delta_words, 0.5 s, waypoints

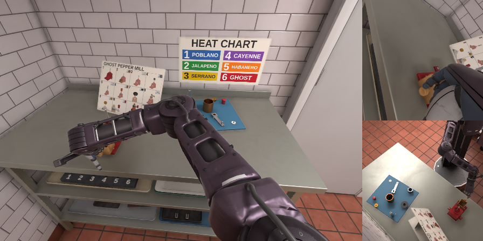R -308 479 405, 7 100 5, -54 -1 84, 49, tips 13 -3 105, 13 81 106, 5 36 62, -9 34 55, -19 34 49. Base. Head -45 37. Camera 541, 0 60 80, 100 0 0

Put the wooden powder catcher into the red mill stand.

R right 3 down 23 away 27 ccw 1 open 1t500500500i500500500m500501500r500500500l500500500 E500500
